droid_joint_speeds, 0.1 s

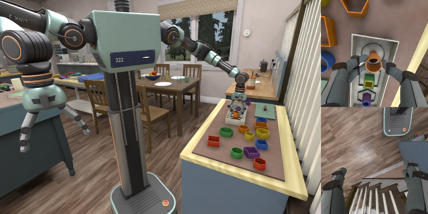R joints -19 111 130 -86 62 133, 363 -368 309, 0 0 -100, 0 100 0, 126, tips 0 -75 146, 12 74 147, -12 74 147. L joints -26 69 75 79 -62 15, 296 631 78, -2 -4 -100, -85 -53 4, 28, tips 0 22 145, 12 -22 147, -12 -23 146. Torso joints 842. Base. Camera 849 -337 534, -78 51 -36, 56 83 -5

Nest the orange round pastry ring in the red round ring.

[0.01, -0.01, 0.00, 0.00, 0.01, 0.00, 0.00, 0.000, 0.000, 0.000, 0.000, 0.000, 0.000, 0.000, 0.000, 0.000, 0.08, -0.09, -0.06, -0.07, -0.05, -0.05, 0.90, 0.000, 0.000, 0.000, 0.000, 0.000, 0.000, 0.000, 0.000, 0.000, -0.001, 0.000, 0.000, 0.00]
